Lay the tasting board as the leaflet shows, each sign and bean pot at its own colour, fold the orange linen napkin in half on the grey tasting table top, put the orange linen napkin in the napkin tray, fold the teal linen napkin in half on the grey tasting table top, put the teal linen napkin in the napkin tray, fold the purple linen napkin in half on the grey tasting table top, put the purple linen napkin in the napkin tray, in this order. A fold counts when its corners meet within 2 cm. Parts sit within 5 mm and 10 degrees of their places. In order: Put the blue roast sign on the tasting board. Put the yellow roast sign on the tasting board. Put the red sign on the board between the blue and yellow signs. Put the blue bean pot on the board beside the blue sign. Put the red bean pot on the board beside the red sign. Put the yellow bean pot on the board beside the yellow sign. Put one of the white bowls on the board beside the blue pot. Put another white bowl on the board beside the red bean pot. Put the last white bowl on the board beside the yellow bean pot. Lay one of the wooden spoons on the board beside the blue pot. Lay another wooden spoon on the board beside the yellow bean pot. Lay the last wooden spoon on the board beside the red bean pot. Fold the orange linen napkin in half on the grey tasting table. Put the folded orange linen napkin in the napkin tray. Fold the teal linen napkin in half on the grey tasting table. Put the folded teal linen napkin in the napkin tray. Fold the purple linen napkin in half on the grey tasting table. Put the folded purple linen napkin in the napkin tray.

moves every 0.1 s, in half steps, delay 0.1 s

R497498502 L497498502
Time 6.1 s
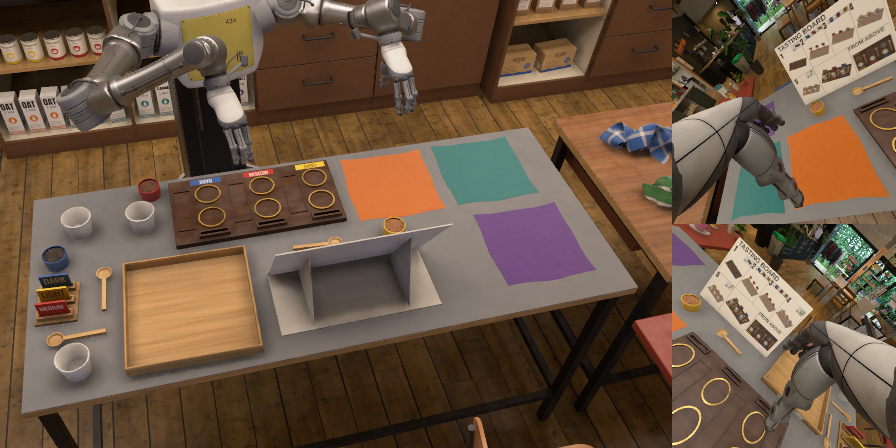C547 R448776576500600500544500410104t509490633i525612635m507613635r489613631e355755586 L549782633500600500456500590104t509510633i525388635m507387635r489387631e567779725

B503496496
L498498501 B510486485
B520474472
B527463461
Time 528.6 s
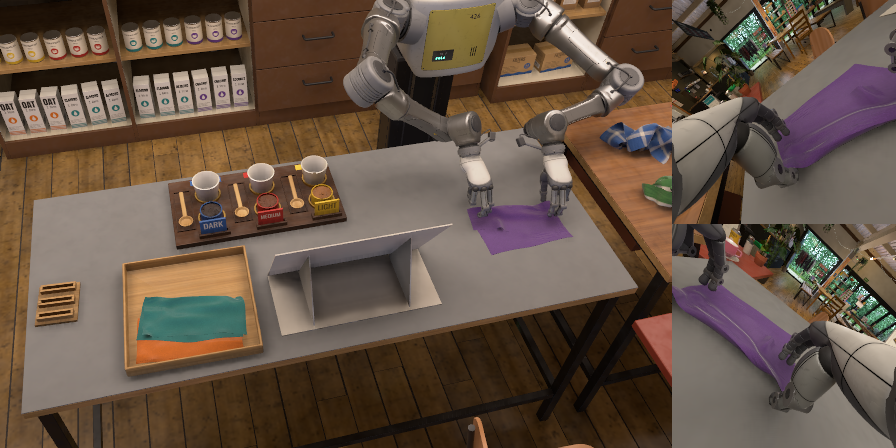C547 R615843589504598483524482404054t513515634i525586635m507586635r489543572e530753613 L666843590503598483482518597054t513484634i526414635m507415635r489457571e731798678

R500466500 L500466500
R500470497 L499470498
R500484500 L500484500
hold
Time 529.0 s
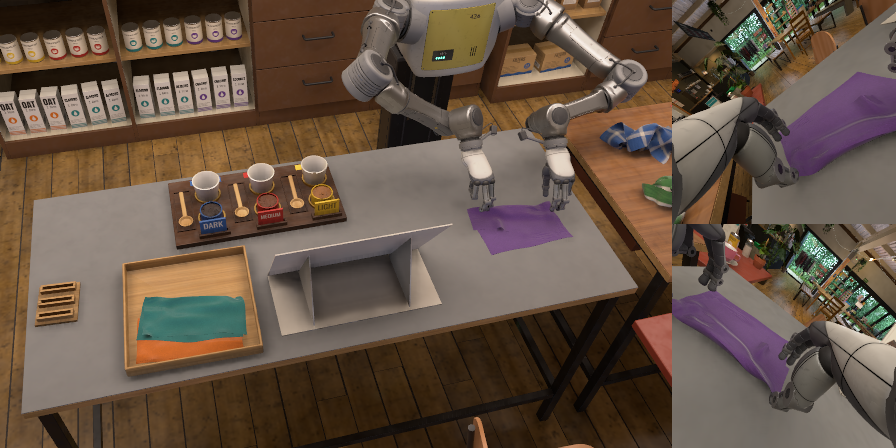C547 R615837589504598483524482405053t513516634i525586635m507586635r489543572e529749614 L666837590503598482482518597053t513484634i526414635m507415635r489457571e732794677

hold
hold
R499494498503500500500 L499494498502500499500
R499490496506500501500 L499490496504500499500
R498484491510500503500 L498486491508500501500
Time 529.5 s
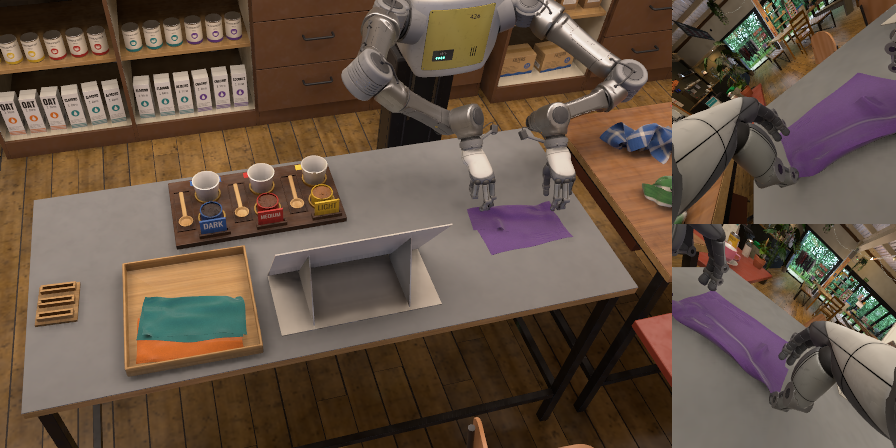C547 R615836589504599484524483404053t513516634i525586635m507586635r489543572e528749614 L666836589503599483482517597053t513484634i526414635m507415635r489457571e732794676

R498480487512500503500e505468506 L497482490512500503500
R498476484514500505500 L498476487515498504500
R500474483515500504500 L499474486517500502500
R498474484514502502500 L498476487516500501500
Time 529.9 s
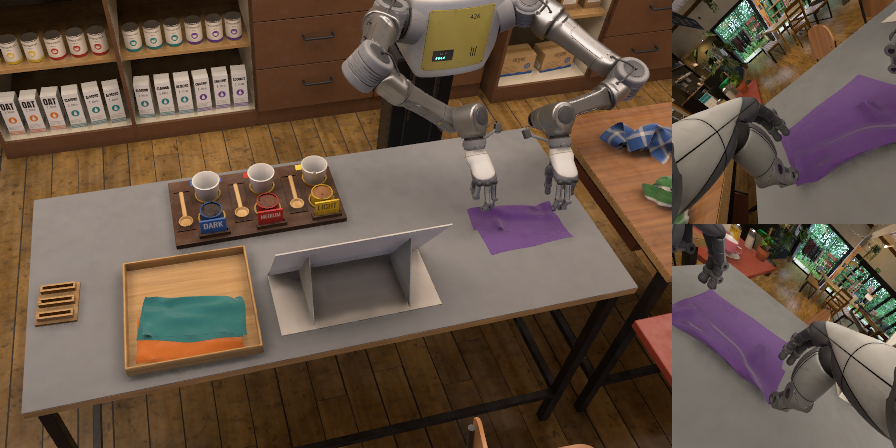C547 R615834586502600491524490403053t513516634i525586635m507586635r489543572e529742616 L666833587502599490482510598053t513484634i526414635m507415635r489457571e730789673

R498476487514502502500 L498476487514500502500
R500480490511500502500 L497482490511500502500
R501486494 L499488496
R500492497501500502500 L500492500503500500500
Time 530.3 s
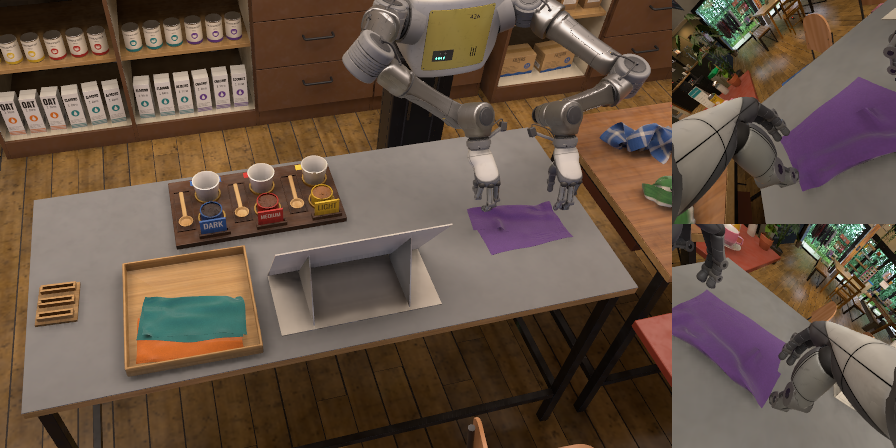C547 R615829583500600502523502403053t513516634i525586635m507586635r489543572e529737617 L666829584500600502481498598053t513484634i526414635m507415635r489457571e728784669

hold
hold
hold
R498504501503502500500 L500502500500502500500
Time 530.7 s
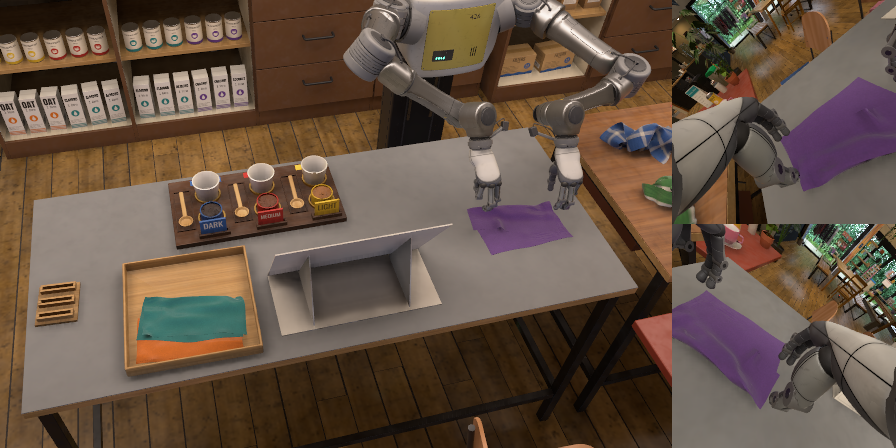C547 R615828583499600503523503403053t513516634i525586635m507586635r489543572e529736617 L666828584500600504481496598053t513484634i526414635m507415635r489457571e727783668

R498508501506504501500 L500508497503504500500
R498516501506508501500 L499516496506506501500
R500522500508512501500e524508492 L501524494510510503500
R500528500511516502500 L500530493514512502500
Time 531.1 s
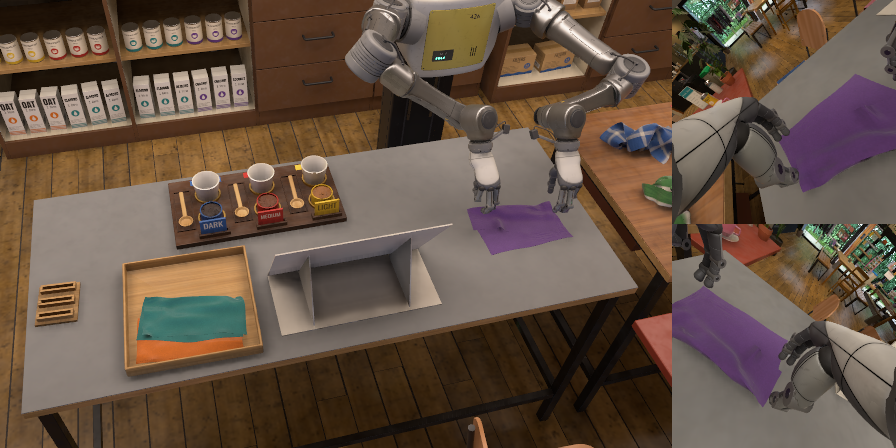C547 R614831583499600507519507402053t513516634i525586635m507586635r489543572e530737617 L666831583499600507485493599053t513484634i526414635m507415635r489457571e727784668

R503532500514516502500 L501534492514514502500
R500532500514516502500 L498534491513514500500
R500530500513514500500 L500530493511512502500
R500524500508512501500 L499524496508510501500
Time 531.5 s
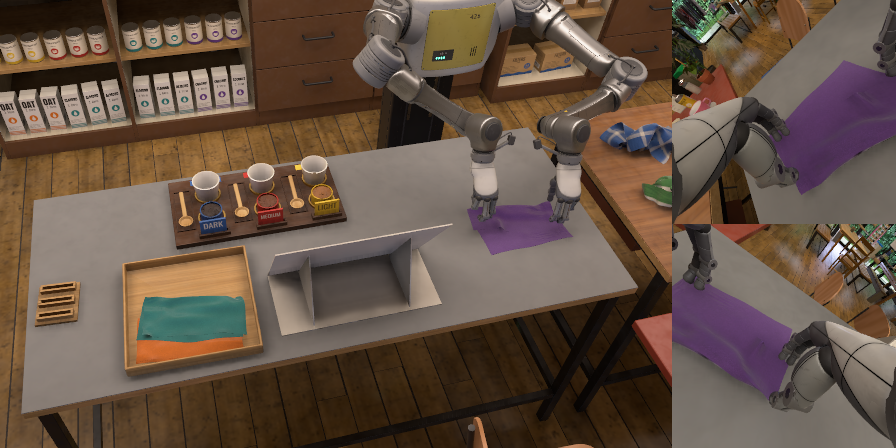C547 R615837583499599516509516402053t513516634i525586635m507586635r489543572e535739615 L666837582499599516494484598053t513484634i526414635m507415635r489457571e725785666

R500520500506508501500 L500520500
R500516503 L501516502e494504495
R500512503 L501510502500500500500
R498508501 L498506501
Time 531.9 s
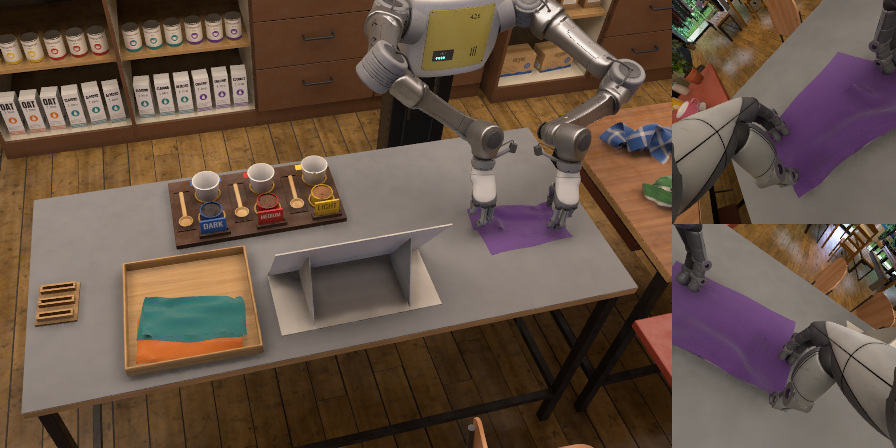C547 R615842583499598521503521402053t513516634i525586635m507586635r489543572e537742614 L666843581499598520498480598053t513484634i526414635m507415635r489457571e723786665

R498506501 L498506501
R498506501 L500506503
hold
R500500503 L500500503
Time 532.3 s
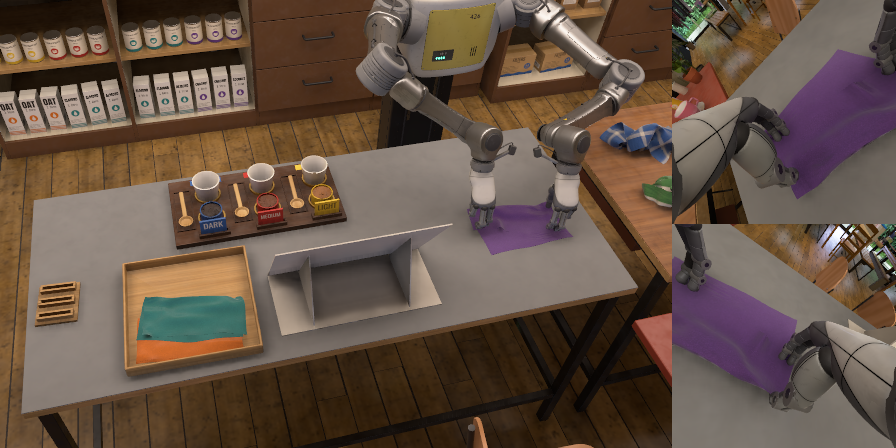C547 R615844583499598521503521402053t513516634i525586635m507586635r489543572e538744614 L666844581499598521498479598053t513484634i526414635m507415635r489457571e723787665

hold
hold
R500500497500498500500 L500500500
R502500493 L502500499500498500500i499501500
R503500490500496500500e509500498 L502500499500496500500
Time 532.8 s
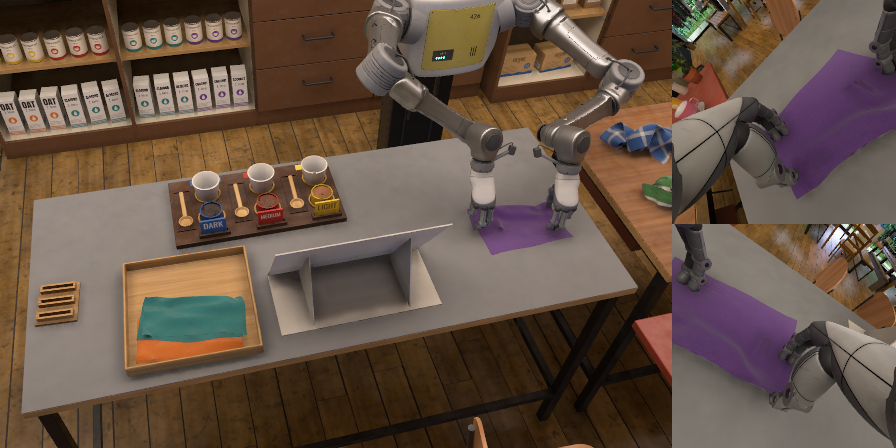C547 R615844582499598521503521402053t513516634i525585635m507586635r489543572e538744614 L666844581499598520498480598053t513484634i526414635m507415635r489457571e723787665

R501500492 L503500498
R501500492500496500500 L504498499500496500500i500499500
R501500492500496500500i501502501 L503498500m499499500
R504500492500496500500i501503501 L502500499499496498500
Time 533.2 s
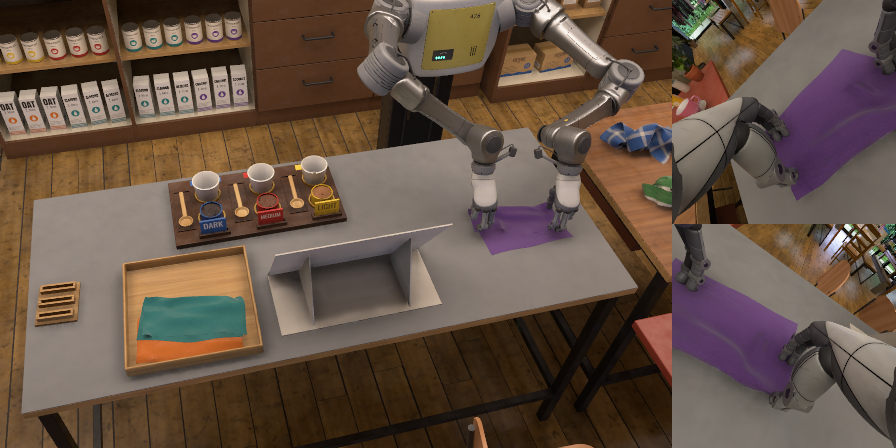C547 R616844580499598521506521402052t513516634i525584635m507585635r489543572e538744614 L667844580499598520496480598052t513484634i525416635m507415635r489457571e723787665

R504500492 L502500499
R501500492500496500500 L502498499500496500500i500499500
R501500492i500504500 L503498498i500498500m501500500
R501500492500496500500 L502498499502498499500
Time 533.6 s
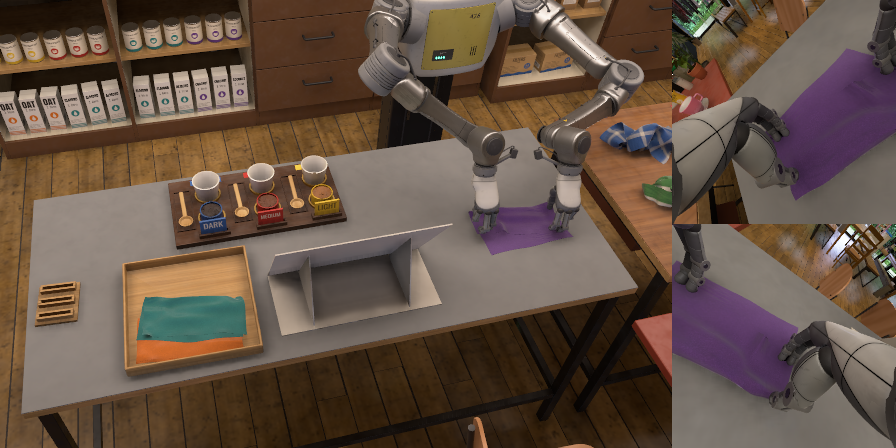C547 R616844578498598521509521403052t513516634i526584636m507586635r489543572e539744613 L667844580498598520493480598053t513484634i525415635m506414635r489457571e723787665

R501500492i500505500 L502498499502496499500
R501500492500496500500 L502500499500496500500i500499501
R503500490 L502500499
R503500490500496500500 L504500499500496500500
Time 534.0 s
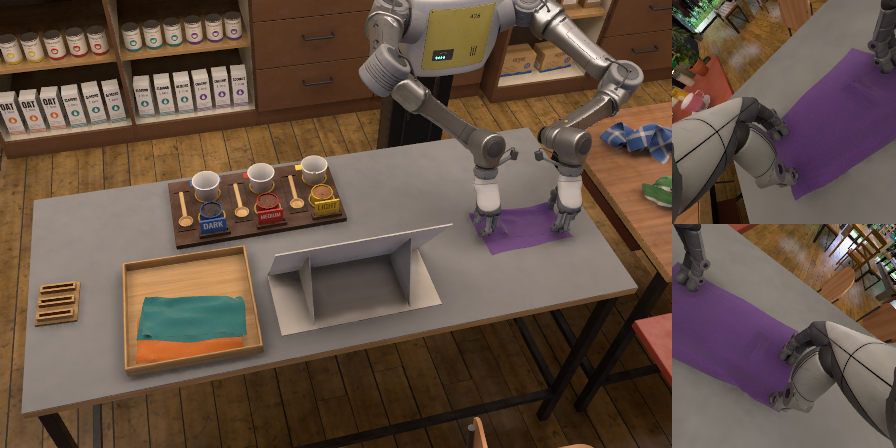C547 R617844576497598521511521403053t513516634i525585635m507586635r489543572e539745613 L668844579498598520491479597053t513484634i525415635m507415635r489457571e722787665

R503500490i501503500 L504500499i501498500
R501500492500496500500 L503500498500496500500
R501500492 L502500499500496500500
R501500492502498499500 L502500499
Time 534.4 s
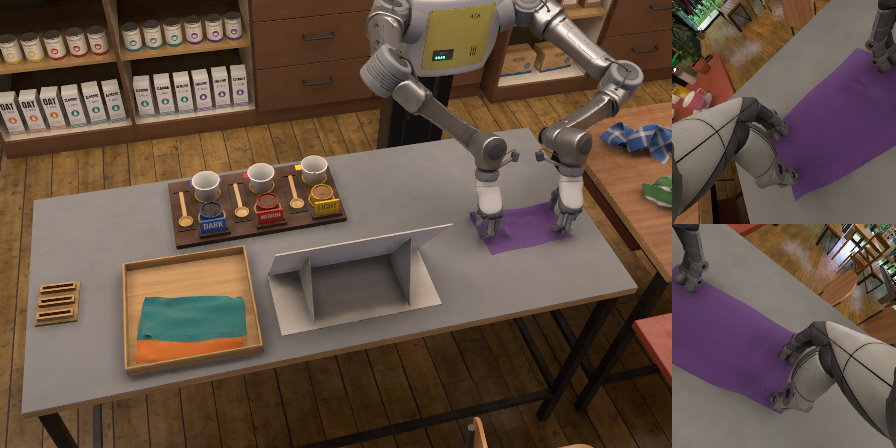C547 R617844574497598520514521403053t513516634i526586635m507586635r489543572e540745613 L668844578497598520489480597053t513484634i526415636m507414635r489457571e722787664

R504500492502496499500 L502500499500498500500i500497500
R504500492500496500500 L503500498500496500500
R501500492500496500500 Li499497500
hold
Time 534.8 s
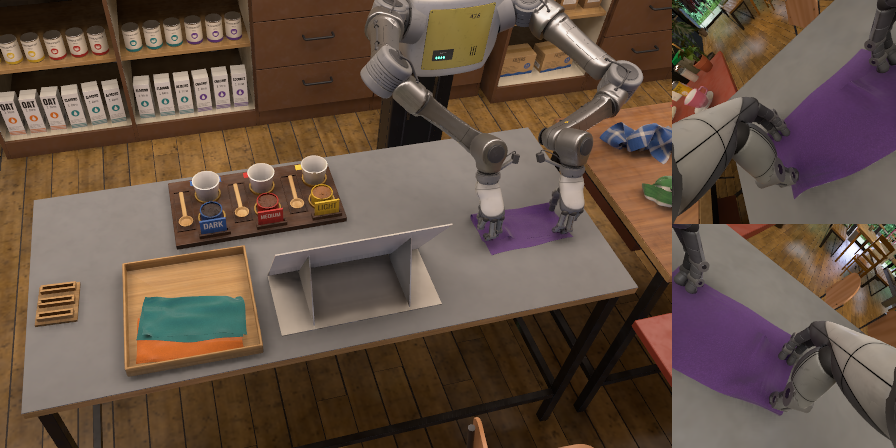C547 R618844571497598521516521404053t513516634i526586635m507586635r489543572e541746613 L669844578497598520487480597053t513484634i526415636m507414635r489457571e722787664

R500500500
Ri500502500 L501500502
Li500497500
L501500502500498500500
R500500497 L502500499
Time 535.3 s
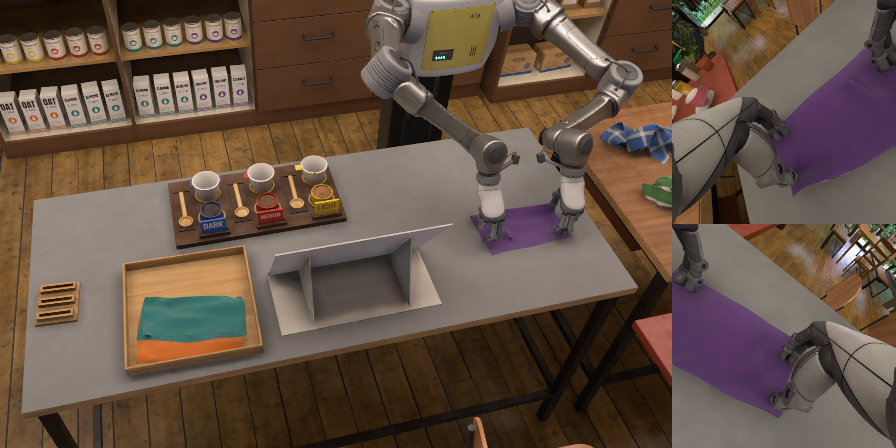C547 R618844571497598521517521404053t513516634i526586635m507586635r489543572e541746613 L669844578497598520486480597053t513484634i525414635m507414635r489457571e722787664

R502500493500498500500 L502500499502496499500
R503500490500496500500i500502501e512502499 L502500499
R501500492500496500500e512502499 L503500498500496500500
R501500492500496500500e512502499 L504500499500496500500
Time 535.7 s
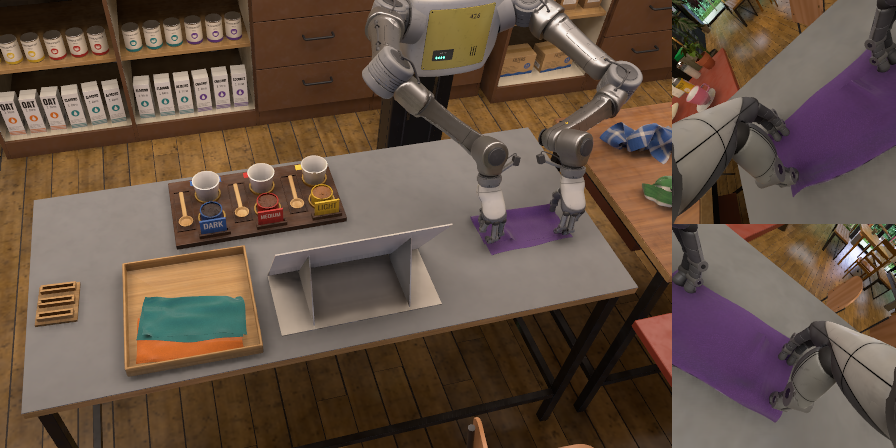C547 R619844569496598521519521404053t513516634i526585636m507586635r489543572e542746613 L669844577496598520484480597053t513484634i525414635m507414635r489457571e721787664

R501500492500496500500i500503500e509504498 L504500499i500498500
R503500490500496500500i500504500e510508497 L504500499500496500500
R503502490 L503500498
R501500492500498500500 L502500499502496499500
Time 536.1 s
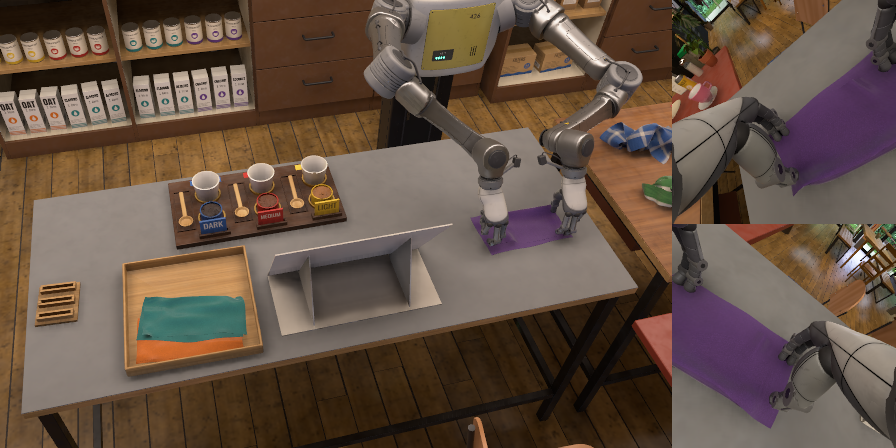C547 R619844567496598521522521405053t513516634i525585636m507586635r489543572e543746613 L670844577496598520481480596053t513484634i525414635m507415635r489457571e721788664

R500500490498496501500 L502500499502496499500
R500500490498496501500 L503500498500496500500
R501500492500496500500
R501500492i501504500 L503500500500496500500
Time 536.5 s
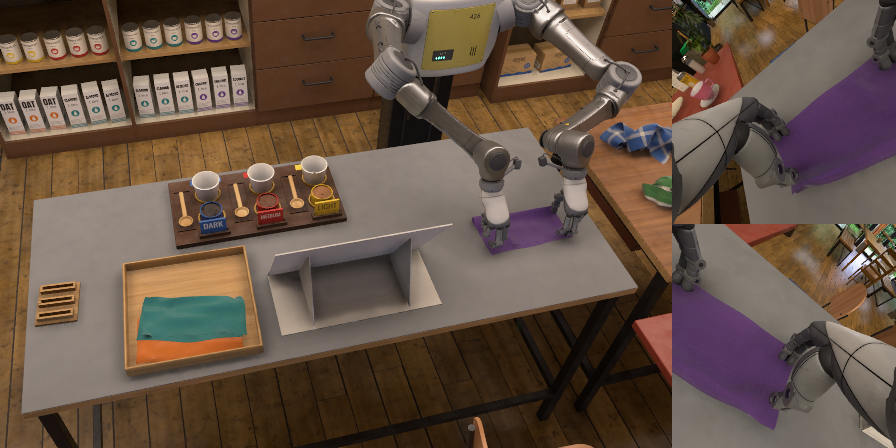C547 R620844565495598520524521405053t513516634i525585636m507586635r489543572e544746613 L671844576495598520479480596053t513484634i525414635m507415635r489457571e721788663

R501500492500496500500 L503500498
R503502490 L503500498500496500500
R504502492500496500500i500503500 L502500499
R501500492i500503500 L502500499500496500500
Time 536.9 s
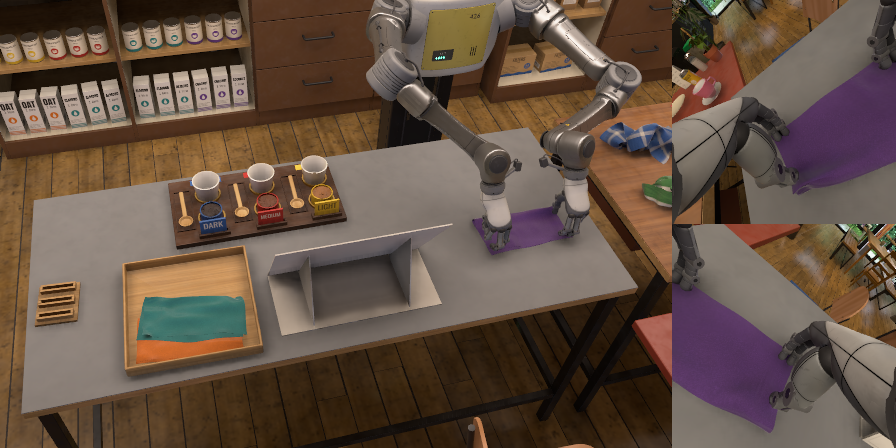C547 R620844562495598520526521406053t513516634i526585635m507586635r489543572e544747612 L671844575495598520477480595053t513484634i525414635m507415635r489457571e721788663

R501500492500498500500 L503500498
R501500494500498500500
Li501499501
hold
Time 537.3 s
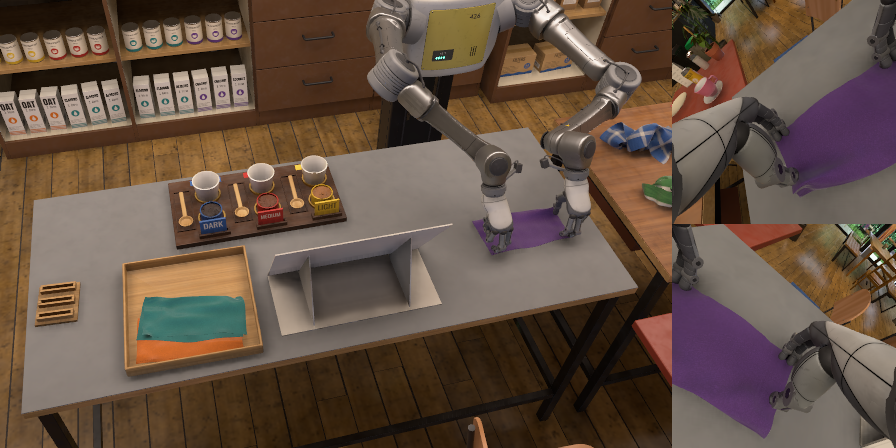C547 R621844561494598520528521406053t513516634i525586635m507586635r489543572e545748612 L672844575494598519475480595053t513484634i525414635m507415635r489457571e720788663

R500500503
Li500498500
R498496501 L497496502
R498492501 L497492502
R500488503 L498488501
R500484503i500499500 L500484503i500501500
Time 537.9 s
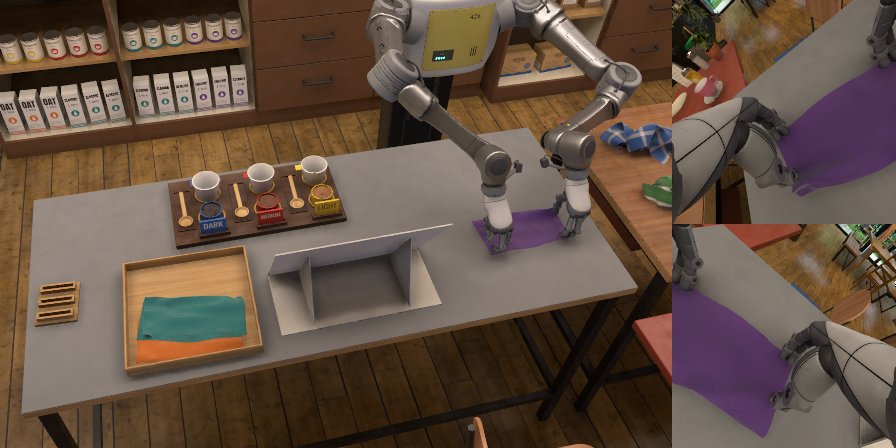C547 R621843561494598520528521406055t513516634i526588635m507586635r489543572e545747612 L672843575494598520475480595054t513484634i526413636m507415635r489457571e720787663

R498478504i500498500 L499480506499500498500
R499474506497502500500i500497500 L499476506498500497500
R499470508494502499500 L499472506496502498500
R498468511492502499500i500499500e494480505 L496468508494502499500
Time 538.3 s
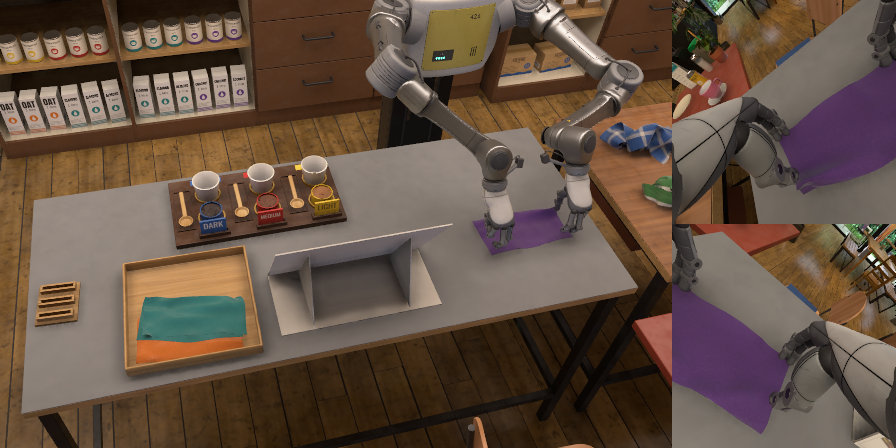C547 R621839561495598519528519406053t513516634i526586635m507586635r489543572e544745613 L672839575496598518475481595053t513484634i526414636m507415635r489457571e721786663

R496468518490502497500e489478506 L494468515493502498500
R496472528490504497500 L489470523490504497500
R493476535490504497500 L487474530489504498500
R494482539490502497500 L485478534489504498500e518496514
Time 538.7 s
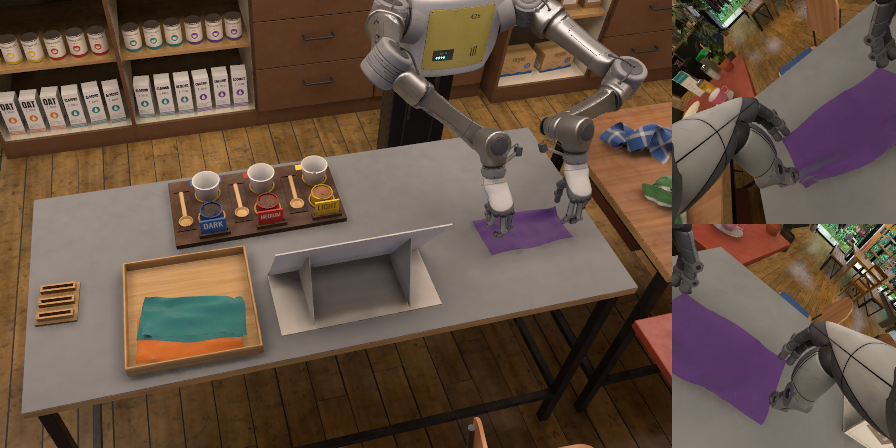C547 R620833565497599512526512404053t513516634i526586635m507586635r489543572e540740614 L670833578498599512477487597053t513484634i526414636m507415635r489457571e724784665

R495484541490502497500 L483482535489504498500
R494484539490502497500 L485482534490504497500
R495486534492502499500 L489486528492504499500
R495490524494502499500 L491490522494504499500
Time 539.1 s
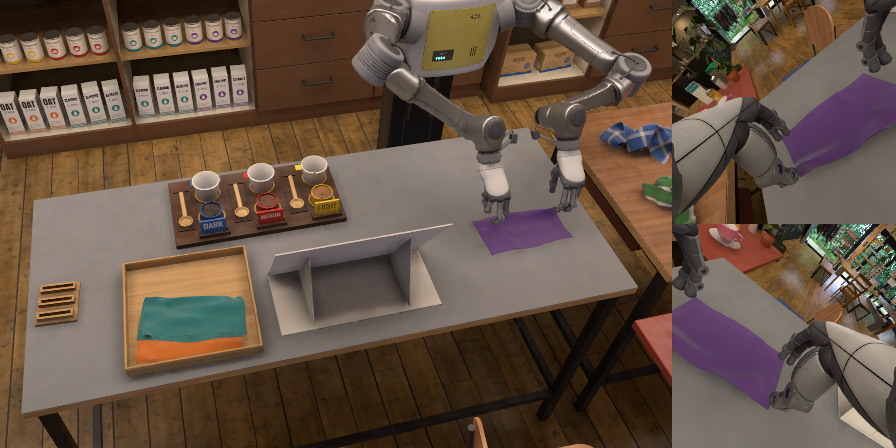C547 R619829573499600504524504403053t513516634i526586635m507586635r489543572e535738616 L667829584500600504480496598053t513484634i526414636m507415635r489457571e728783669

R498496514 L494496512497502500500
R499500506500500500500 L498498504
hold
hold
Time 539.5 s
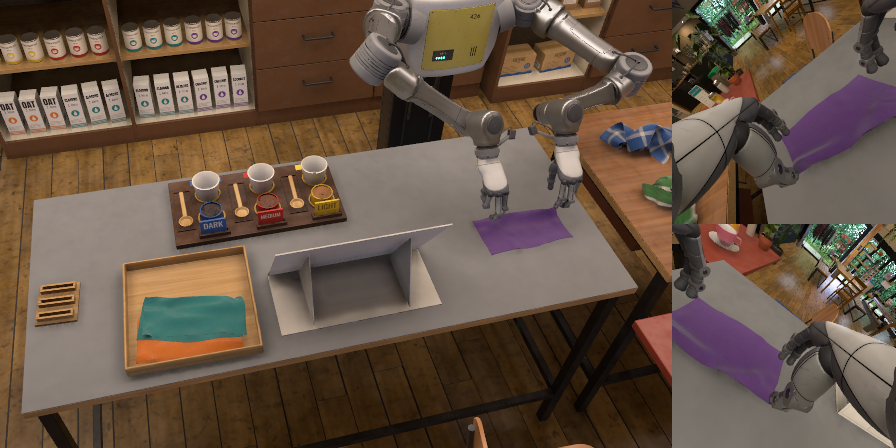C547 R619829575499600502524502403053t513516634i526586635m507586635r489543572e533738616 L667829586500600502481498598053t513484634i526414636m507415635r489457571e729784670

hold
hold
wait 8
R500502503 L498506504497500500500t500498500i500502500m500501500
R499510506 L496514505494500499500t501495500i500506500m500505500
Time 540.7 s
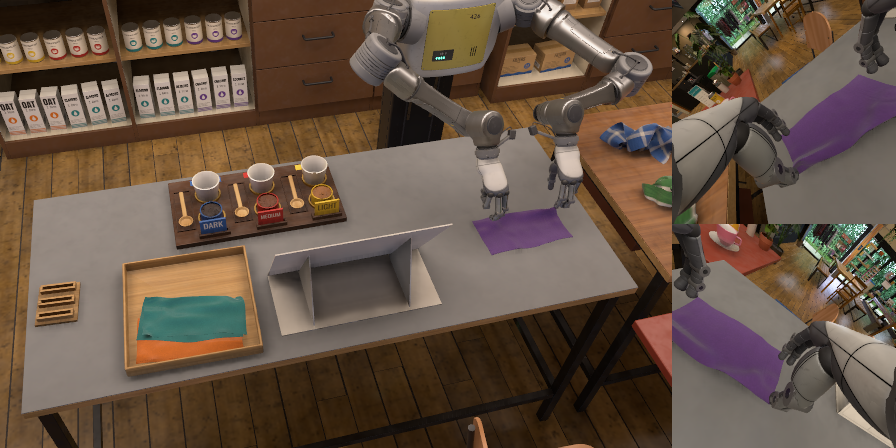C547 R619829575499600502524502403053t513516634i526586635m507586635r489543572e533738616 L667829586500600502481498598053t513484634i526414636m507415635r489457571e729783670

R500518507 L496522505492500499500
R500524507e508516494 L498524504490500497500t501496500i500506500m500505500
R500528507e510520493 L496526505490500497500t501496500i500505499m500505500
R500530510e507524492 L496526505492500499500t501496500
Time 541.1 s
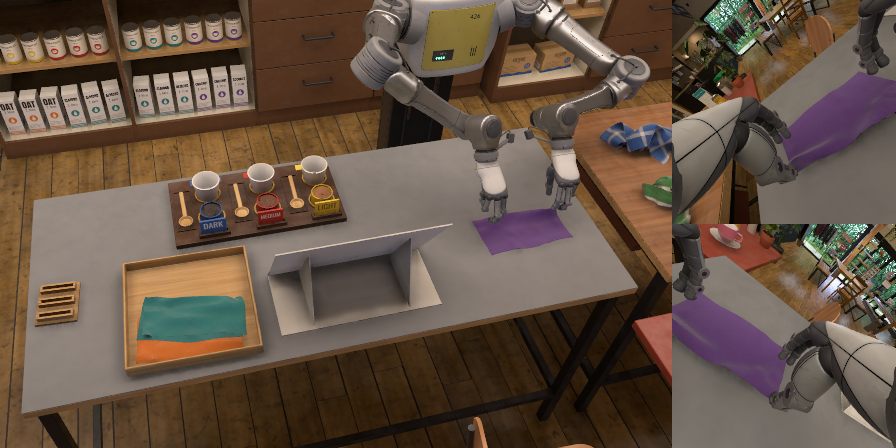C547 R619833576499600502524502403053t513516634i526586635m507586635r489543572e534740615 L666834586501600496481504598041t514478634i526421636m507421635r489457571e730787671

R498530511e507528492 L496526505493502500500t500494499i499504499r500500499
R499530508497500500500e505526494 L496522505493502500500t500501500i500500501r500499500
R500526507 L498518504494500499500t500498500i500500501m500502500
R499522506 L500512503t500501500i500499500m499500500r500500501
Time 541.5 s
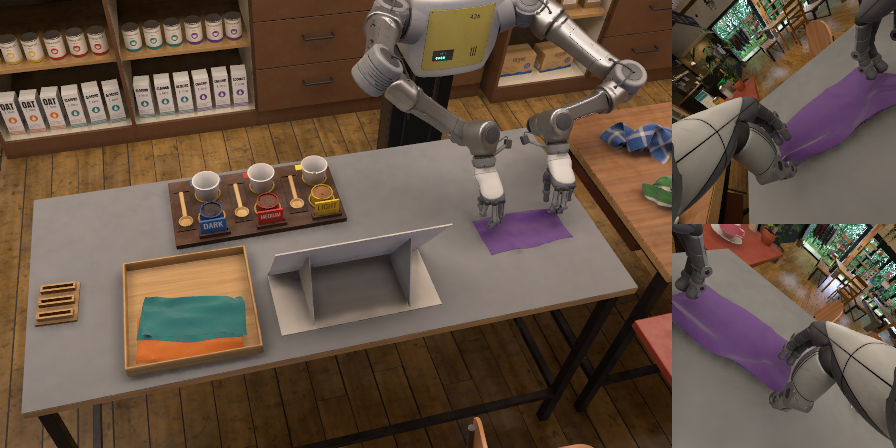C547 R619840577499600501524501403053t513516634i526586635m507586635r489543572e535745614 L665839587502600491482509598035t514475634i526424636m507424635r489456571e730792673

R500516503 L500510503
R500512503 L500510503t500501500m500499500
R500508503 L498510501
R498506501 L498510501
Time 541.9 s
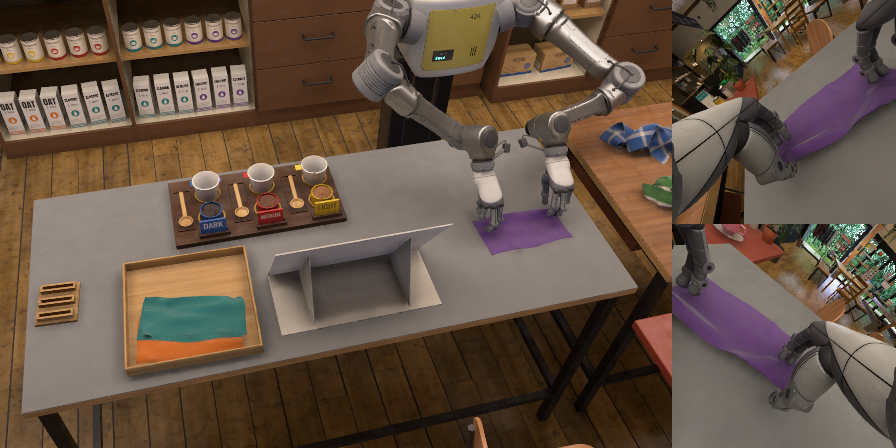C547 R619844578499600501524501403053t513516634i526586635m507586635r489543572e535748613 L666842587502599490481510598035t514475634i525424635m507424635r489457572e729795674

R498506501 L500510503
R500504503 L500510503
R500502503 L498508501
R498502501 L498508501e498498497
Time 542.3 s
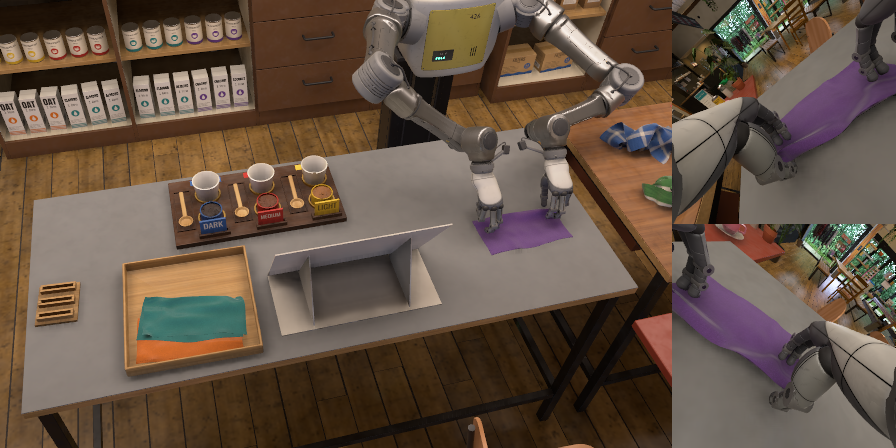C547 R619845578499600501524501403053t513516634i526586635m507586635r489543572e535750613 L666844587502599490481510598035t514475634i525424635m507424635r489457572e729796674

Le498498497
hold
hold
R500498497
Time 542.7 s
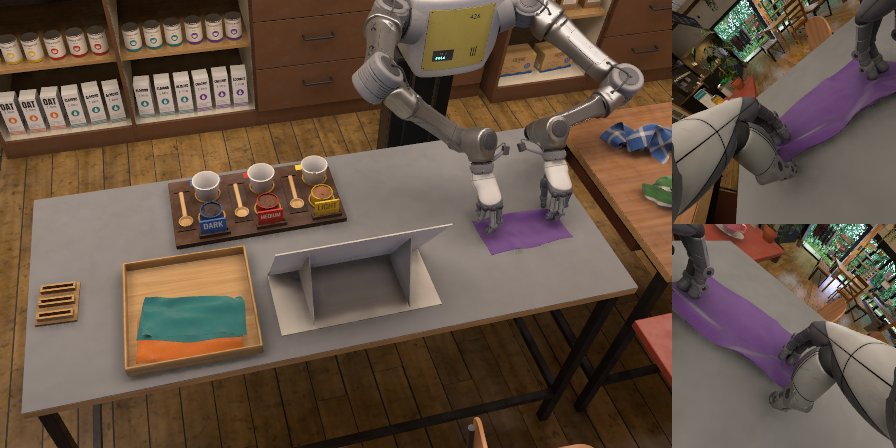C547 R619846577499600501524501403053t513516634i526586635m507586635r489543572e535750613 L665845587502599490481510598035t514475634i525424635m507424635r489457572e729796674

R501498494
R502498493
R502498493
R502498493
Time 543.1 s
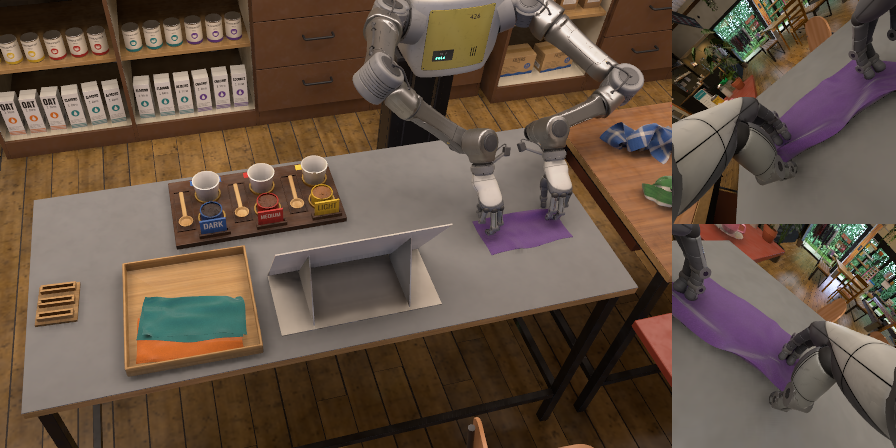C547 R619845576499600501524501403053t513516634i526586635m507586635r489543572e536750613 L665845587502599490481510598035t514475634i525424635m507424635r489457572e729796674

R502498493
R501498492
R500498493
hold
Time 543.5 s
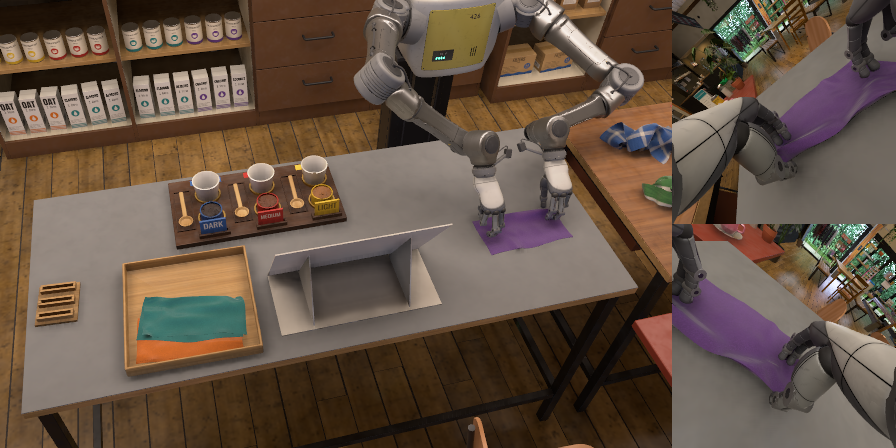C547 R620845574500600501524501403053t513516634i526586635m507586635r489543572e536751613 L665845587502599490481510598035t514475634i525424635m507424635r489457572e729796674

hold
hold
R499496506
R499492508
R496492515
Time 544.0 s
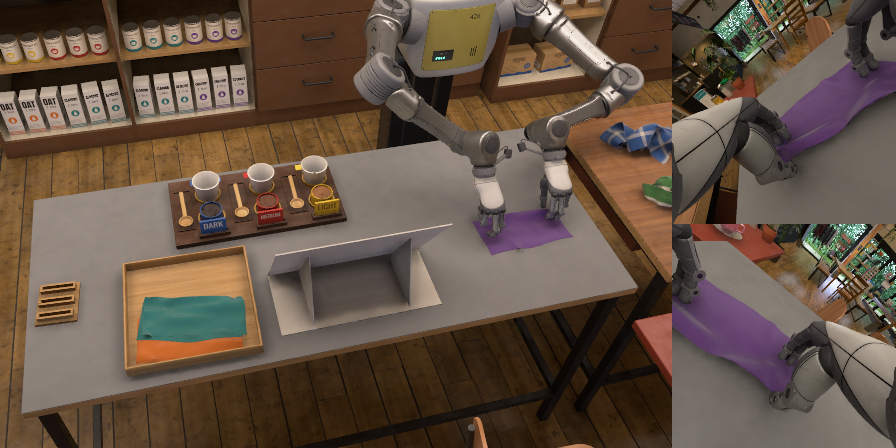C547 R620845574500600501524501403053t513516634i526586635m507586635r489543572e536751613 L665845587502599490481510598035t514475634i525424635m507424635r489457572e729796674

R494494522e498492501
R494498519
R497502512
R499506506
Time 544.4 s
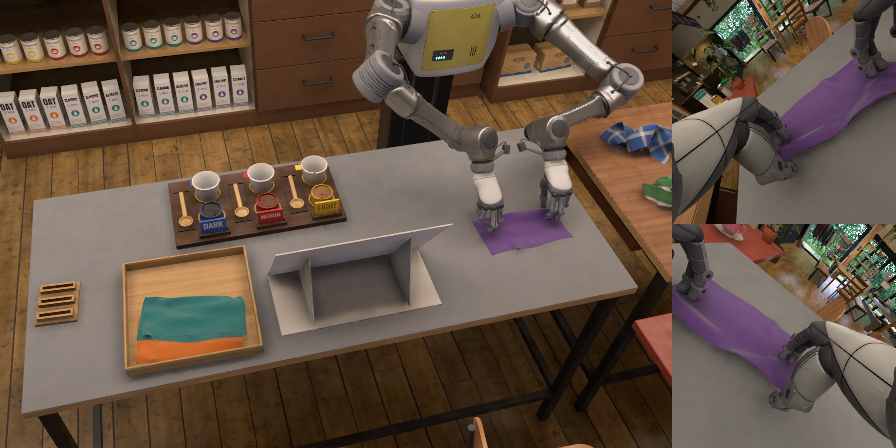C547 R619845577500600501524501403053t513516634i526586635m507586635r489543572e536749613 L665845587502599490481510598035t514475634i525424635m507424635r489457572e729796674

R500504503
R498502501
hold
R500500503
hold
